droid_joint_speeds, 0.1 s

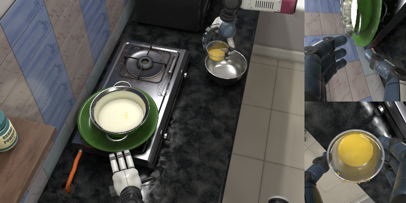R joints 157 65 26 76 -57 -78 30, 553 -545 192, 12 18 -98, 83 -55 0, 81, tips 0 -49 145, 23 44 146, 0 49 147, -23 44 146. L joints 133 26 35 85 53 -23 -116, 745 60 237, 50 -78 -37, -21 31 -93, 30, tips 0 25 145, 23 -23 147, 0 -23 146, -23 -22 146. Torso joints 161. Camera 438 593 1309, 21 -58 -79, -96 -29 -4

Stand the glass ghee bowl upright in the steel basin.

[0.05, 0.31, -0.19, 0.01, -0.22, 0.04, -0.35, 0.48, 0.000, 0.000, 0.000, 0.000, 0.000, 0.000, 0.000, 0.000, 0.000, 0.000, 0.000, 0.000, -0.01, -0.01, -0.01, -0.02, 0.00, -0.01, 0.01, 0.76, 0.000, 0.000, 0.000, 0.000, 0.000, 0.000, 0.000, 0.000, 0.000, 0.000, 0.000, 0.000, 0.000]
